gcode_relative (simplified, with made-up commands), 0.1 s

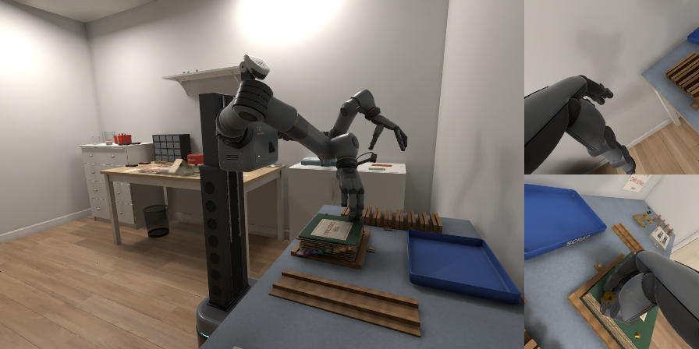R 538 -241 72, 0 1 -100, 30 -95 -1, 17, tips 17 29 124, 25 62 124, 6 63 125, -14 43 56. L 599 155 233, 0 0 -100, -100 0 0, 96, tips 17 13 122, 29 -106 123, 6 -107 125, -18 -107 121. Base. Camera 655 -1052 348, -46 87 -19, 89 46 -3

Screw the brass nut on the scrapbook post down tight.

T1 G91 G1 X-0.8 Y0.4 Z-0.3 A0.0 B-0.1 C-3.1 S1.9
T1 M100 (thumb) -0.1 -7.2 2.0
T1 M100 (index) 0.0 3.8 -0.1
T1 M100 (middle) 0.0 2.8 1.0
